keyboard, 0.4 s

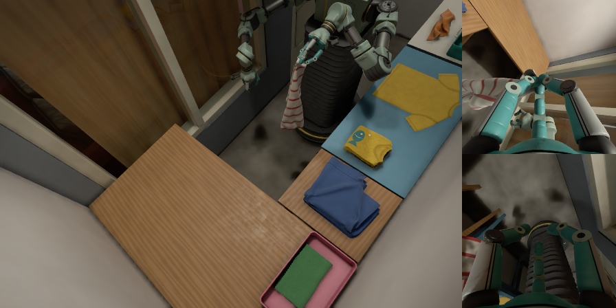R -98 1297 1107, 0 100 0, 22 0 97, 33, tips 0 -24 147, 21 12 147, -21 12 147. L 157 929 898, -68 38 -63, -22 -92 -32, 0, tips 0 7 148, 1 -3 146, -8 -3 149. Base. Camera 2204, -14 88 45, 99 16 0

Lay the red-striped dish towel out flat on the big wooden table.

R> x1 L> a1 z45 B 89 1 -0.4
